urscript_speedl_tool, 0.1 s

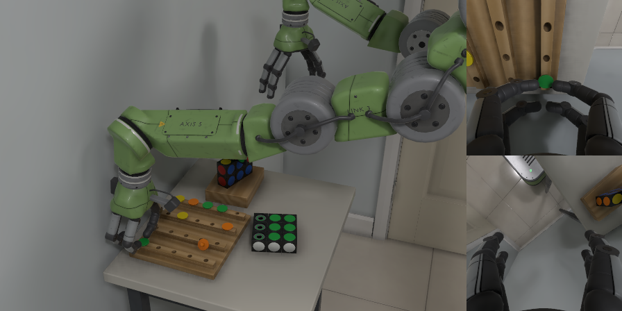R 132 552 1239, 0 100 0, -88 0 -48, 126, tips 18 -74 147, 18 74 147, -18 74 147, -18 -74 147. L -211 711 857, -13 99 5, -39 0 -92, 17, tips 18 18 130, 18 -15 130, -18 -11 128, -18 10 128. Base. Camera 1518, -1 52 86, 100 2 0

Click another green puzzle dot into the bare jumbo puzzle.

speedl(in_tool([0.000, 0.000, 0.000, 0.00, 0.00, 0.00]), a=5) # right
rq_move(0) # right
set_thumb([0.000, 0.000, 0.000]) # right
set_index([0.000, 0.000, 0.000]) # right
set_middle([0.000, 0.000, 0.000]) # right
set_ring([0.000, 0.000, 0.000]) # right
speedl(in_tool([-0.003, 0.001, -0.016, 0.00, 0.00, 0.00]), a=5) # left
rq_move(250) # left
set_thumb([0.000, 0.000, 0.000]) # left
set_index([0.000, -0.012, 0.015]) # left
set_middle([0.000, -0.021, 0.010]) # left
set_ring([0.000, 0.019, 0.010]) # left
set_base([0.000, 0.000, 0.00])
